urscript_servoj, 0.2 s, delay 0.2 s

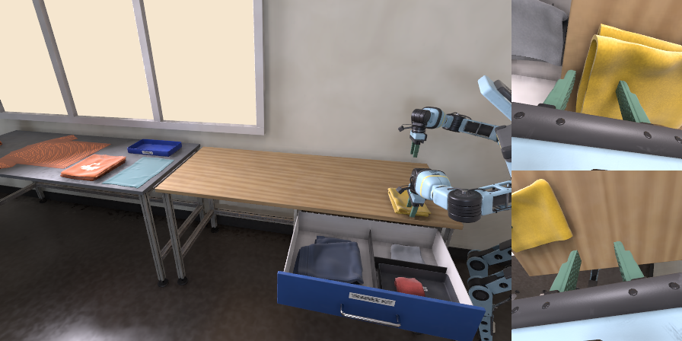R joints 118 32 -74 94 95 -102 46, 522 -136 379, -4 9 -99, 30 -95 -10, 50. L joints 108 48 -93 114 80 -73 87, 468 176 207, 5 -16 -98, 34 -92 17, 60. Torso joints 384. Base. Camera 455 1591 1031, 49 -76 -44, -85 -53 -3
servoj([2.0577, 0.5567, -1.2891, 1.6444, 1.6587, -1.7800, 0.7975]) # right
rq_move(140) # right
servoj([1.8916, 0.8338, -1.6180, 1.9859, 1.4026, -1.2823, 1.5146]) # left
rq_move(115) # left
set_torso([0.384])
set_base([0.000, 0.000, 0.0000])

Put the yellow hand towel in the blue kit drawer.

servoj([2.0582, 0.5552, -1.2895, 1.6420, 1.6584, -1.7804, 0.7968]) # right
servoj([1.8926, 0.8377, -1.6477, 1.9888, 1.3850, -1.2540, 1.5324]) # left
rq_move(138) # left
set_base([0.000, 0.000, 0.0001])
